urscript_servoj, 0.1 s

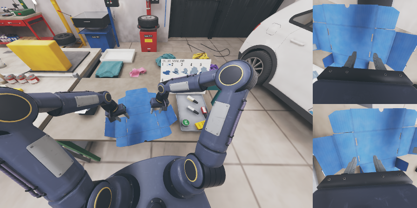R joints 7 34 20 104 -23 46 26, 454 -109 986, 0 25 -97, -1 97 25, 50. L joints -8 32 0 106 -8 43 15, 450 111 986, 1 -25 -97, -1 97 -25, 51. Torso joints 579. Base. Camera 47 -17 1587, 61 -14 -78, -23 -97 0
servoj([0.1202, 0.5994, 0.3564, 1.8180, -0.4056, 0.8107, 0.4561]) # right
rq_move(139) # right
servoj([-0.1456, 0.5564, 0.0037, 1.8438, -0.1475, 0.7457, 0.2702]) # left
rq_move(138) # left
set_torso([0.579])
set_base([0.000, 0.000, 0.0000])

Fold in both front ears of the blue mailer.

servoj([0.1108, 0.4410, 0.2976, 2.0563, -0.5051, 0.7639, 0.5346]) # right
servoj([-0.2191, 0.4155, -0.0971, 2.0784, -0.2826, 0.6922, 0.3664]) # left
set_torso([0.580])
set_base([0.000, 0.000, 0.0001])
